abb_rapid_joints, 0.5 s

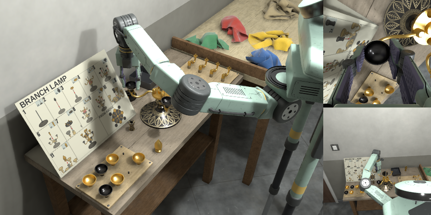R joints -40 109 82 83 70 101 35, 769 -40 169, -3 -2 -100, -99 -15 3, 41. Torso joints 610. Base. Camera 405 1016 981, 17 -75 -64, -97 -24 2
MoveAbsJ [-40.5,108.9,81.6,83.2,69.9,100.6,35.1], vmax, fine, tool0;
g_MoveTo 40.9;
Set_torso [610.3];
Set_base [0.0,0.0,0.0];

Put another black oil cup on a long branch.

MoveAbsJ [-40.6,108.9,81.5,83.5,69.8,100.6,34.9], vmax, fine, tool0;
g_MoveTo 55.2;
Set_base [0.0,0.1,0.0];
